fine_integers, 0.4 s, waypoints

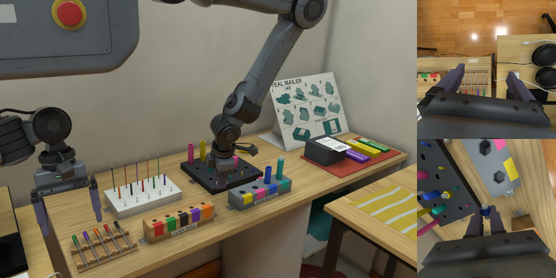R 163 -446 72, 26 -9 -96, -95 18 -27, 19. L -12 -12 170, -24 -6 -97, 4 100 -7, 94. Base. Camera -661 -22 624, 83 -38 -40, -41 -91 2
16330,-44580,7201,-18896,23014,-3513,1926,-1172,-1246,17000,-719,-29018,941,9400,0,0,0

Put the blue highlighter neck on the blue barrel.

15657,-50111,9882,-10370,23553,-6416,1160,-1132,-1270,17010,-719,-29027,942,9400,-5,-1,4
